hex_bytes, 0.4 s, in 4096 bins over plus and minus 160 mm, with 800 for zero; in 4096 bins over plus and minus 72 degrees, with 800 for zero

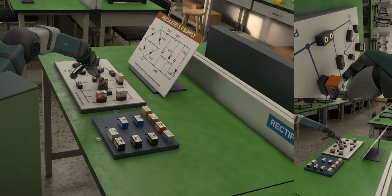R -127 618 1402, 62 75 23, -41 6 91, 8, tips 16 30 124, 16 61 125, 7 45 62. Base. Camera 664, 4 44 90, 100 -10 0

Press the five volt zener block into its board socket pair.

8FF7FC943800800800FFF80484B7B180B7C77BF800800800800800800
